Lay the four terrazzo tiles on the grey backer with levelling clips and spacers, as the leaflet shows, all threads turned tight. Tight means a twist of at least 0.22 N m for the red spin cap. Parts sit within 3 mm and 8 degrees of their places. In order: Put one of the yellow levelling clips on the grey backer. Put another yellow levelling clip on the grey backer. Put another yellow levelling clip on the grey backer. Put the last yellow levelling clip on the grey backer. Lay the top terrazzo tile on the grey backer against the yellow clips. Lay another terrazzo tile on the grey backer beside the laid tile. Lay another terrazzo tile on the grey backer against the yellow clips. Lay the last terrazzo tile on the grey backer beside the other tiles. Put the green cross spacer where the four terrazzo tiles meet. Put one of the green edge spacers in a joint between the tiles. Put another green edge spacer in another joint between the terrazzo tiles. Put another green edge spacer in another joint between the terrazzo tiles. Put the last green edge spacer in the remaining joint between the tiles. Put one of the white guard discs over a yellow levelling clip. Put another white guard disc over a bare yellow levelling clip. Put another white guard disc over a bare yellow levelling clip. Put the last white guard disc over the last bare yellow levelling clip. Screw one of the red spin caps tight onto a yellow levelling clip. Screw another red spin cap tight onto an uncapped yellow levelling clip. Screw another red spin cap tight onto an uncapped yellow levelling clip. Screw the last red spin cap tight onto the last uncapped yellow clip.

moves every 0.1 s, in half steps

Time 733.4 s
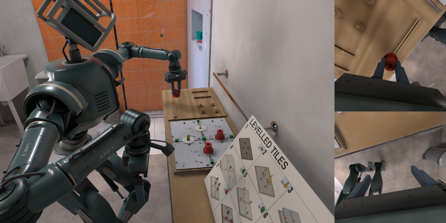C527 R474629379497600499501499400110e423585328 L506635564500600501409500459027e438576595

L509502411499460502500
L511500412499460502500
L509500414497460500500
L508500413498460499500e561506482
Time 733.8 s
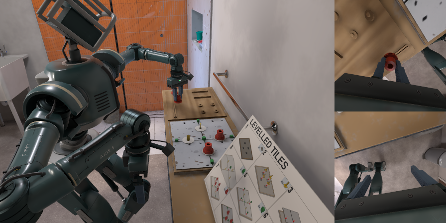C527 R475629379497600499501499400110e423585328 L508635545499600501424500435027e450578592

L508502413500460500500e567504478
L509502411500460500500e571506472
L511502412497460500500e569508468
L511500412497460500500e571506462
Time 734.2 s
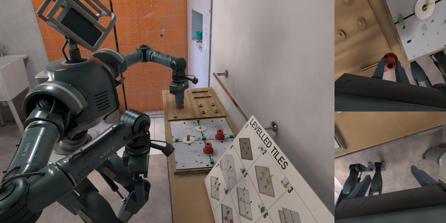C527 R474629379497600499501499400110e423585328 L510636527499600501446501416027e465579586

L509500414500460500500
L508500413500460500500
L509500411500460500500
L509500411500460500500
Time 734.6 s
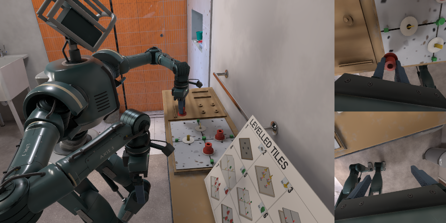C527 R474629379497600499501499400110e423585328 L512636508499600502472501404027e480581576

L509500414498460499500
L509500414497460500500
L508500413497460500500e553502428
L508500413500460500500e550498425
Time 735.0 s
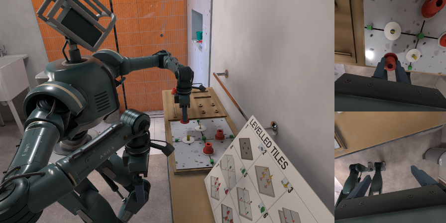C527 R475629379497600499501499400110e423585328 L514636490499600501501501400027e492582562

L509500414500460500500
L508502423500464500500
L507506434498468499500
L505512455498478499500
